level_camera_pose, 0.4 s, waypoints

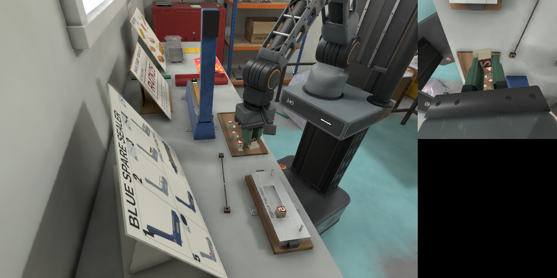R 136 406 548, 0 100 0, -94 0 -35, 18. Base. Camera 511, 2 61 79, 100 -3 0
R534602387500600500406500465018 B500500500

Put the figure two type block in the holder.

R542602351500600499402500482000
